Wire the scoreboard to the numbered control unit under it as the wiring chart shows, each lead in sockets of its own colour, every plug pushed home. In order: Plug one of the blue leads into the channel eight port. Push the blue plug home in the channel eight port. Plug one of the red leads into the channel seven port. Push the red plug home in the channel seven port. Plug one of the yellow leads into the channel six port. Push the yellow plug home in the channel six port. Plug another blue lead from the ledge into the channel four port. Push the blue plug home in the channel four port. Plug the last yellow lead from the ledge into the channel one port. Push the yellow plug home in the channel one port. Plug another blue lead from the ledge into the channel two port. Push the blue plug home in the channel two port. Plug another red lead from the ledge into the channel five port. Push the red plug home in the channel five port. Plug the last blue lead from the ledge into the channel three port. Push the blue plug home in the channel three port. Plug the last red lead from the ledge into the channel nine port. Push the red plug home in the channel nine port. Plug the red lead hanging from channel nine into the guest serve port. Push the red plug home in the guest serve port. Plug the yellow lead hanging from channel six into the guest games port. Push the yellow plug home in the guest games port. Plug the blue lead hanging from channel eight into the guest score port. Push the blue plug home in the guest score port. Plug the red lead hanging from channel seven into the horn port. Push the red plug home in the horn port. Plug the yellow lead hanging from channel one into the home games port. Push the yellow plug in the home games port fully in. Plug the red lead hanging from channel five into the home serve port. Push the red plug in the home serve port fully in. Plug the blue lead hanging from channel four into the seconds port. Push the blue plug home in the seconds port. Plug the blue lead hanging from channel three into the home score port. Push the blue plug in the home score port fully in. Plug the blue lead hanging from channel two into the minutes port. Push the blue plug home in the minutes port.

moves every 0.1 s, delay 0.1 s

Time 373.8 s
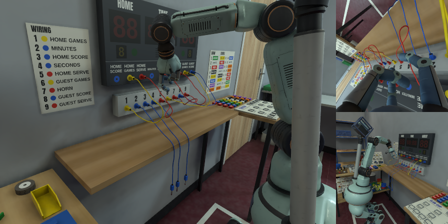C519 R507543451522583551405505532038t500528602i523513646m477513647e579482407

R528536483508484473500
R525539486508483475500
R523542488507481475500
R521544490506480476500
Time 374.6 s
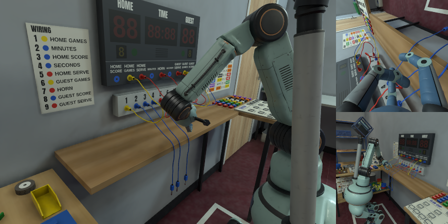C519 R528579442529546584428569487038t500528602i523513646m477513647e568485402

R511557499501475481500
R509558500500475482500
R508560501499475482500
R507560502498475483500
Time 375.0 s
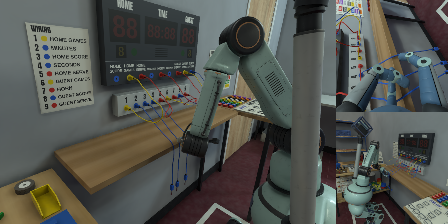C519 R532603443509539592459586468038t500528602i523513646m477513647e552495399

R506561502497475484500
R504561502495476485500
R503560502494478486500
R502558502495481488500
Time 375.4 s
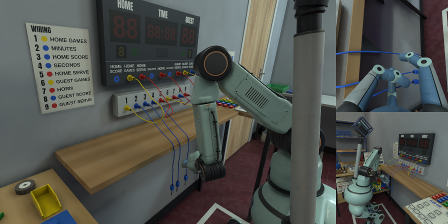C519 R534630444486544589495589455038t500528602i523513646m477513647e533514399

R502554501496485491500
R501544501497490495500
R500536501498494497500
R500524500
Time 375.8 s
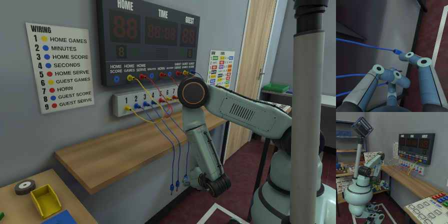C519 R534651444475551583515586452038t500528602i523513646m477513647e521537404

R500515500
R500507500
hold
hold
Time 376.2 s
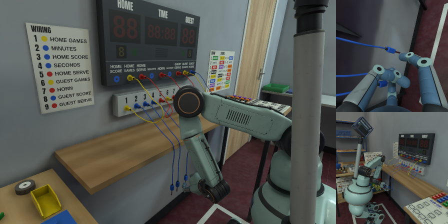C519 R534657444474551582516586451038t500528602i523513646m477513647e519545405

hold
R500501506499497500500
R499503513498495501500
R499504519497494502500
R498503521498494502500
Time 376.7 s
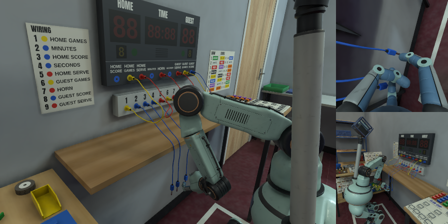C519 R534658448470553579517585450038t500528602i523513646m477513647e519546410

R496502519
R495501515
R495500511
R496500507
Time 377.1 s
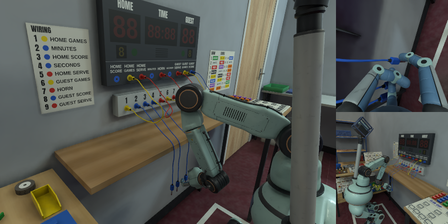C519 R532659455466553577518585450038t500528602i523513646m477513647e522546422

hold
R500500501
hold
hold
Ri492496500m508495500
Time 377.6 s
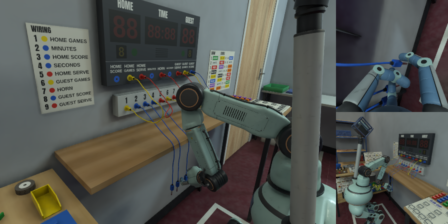C519 R532659456466553577518585450038t500528602i523513646m477513647e523546424

Ri491495499m509495499
Ri490495498m510494498
Ri490494497m511494496
Ri490494497m511494496
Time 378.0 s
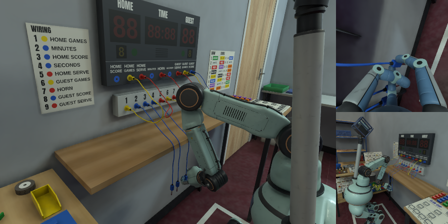C519 R532659456466553577518585450025t500528602i515508646m485508646e523546424

Ri490495497m511495496
Ri488496496m511496496
Ri488498496m511498496
hold
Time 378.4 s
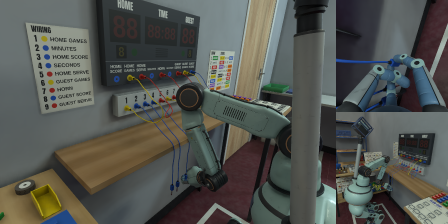C519 R532659456466553577518585450021t500528602i513504646m487504646e523546424

Rt500500499
Rt500500498
hold
R500499499
R502496497
R503492495499500500500
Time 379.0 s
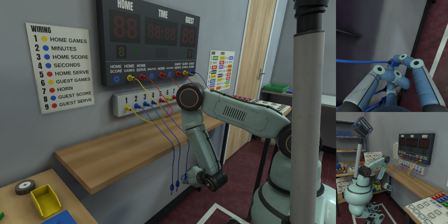C519 R532659456466553577518585450021t500528600i513504646m486504646e523545424

R503485491499502499500
R502477487498505498500
R499469484496508497500
R497462483493512496500
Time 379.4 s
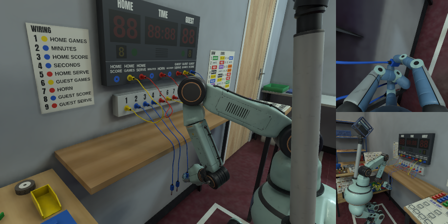C519 R533653452469555577518583448021t500528600i513504646m486504646e524537419

R493458482491516496500
R490457482489519496500
R489457483487519497500
R488458484485519498500
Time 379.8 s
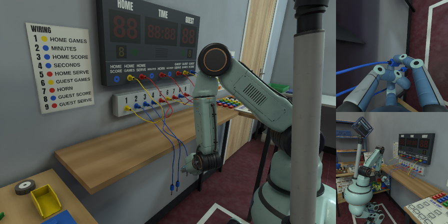C519 R531636445489566575509576435021t500528600i513504646m486504646e539508408

R488458484485520499500
R488458484485520501500
R490456488484519502500
R493454494482518503500
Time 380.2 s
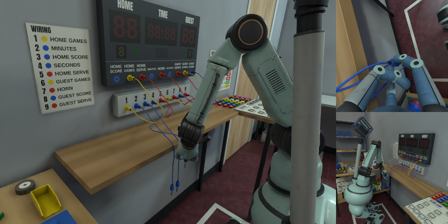C519 R526618437508580559488560421021t500528600i513504646m486504646e560490406

R496452502480517505500
R498450509478517506500
R501449517477515508500
R504447523476513511500
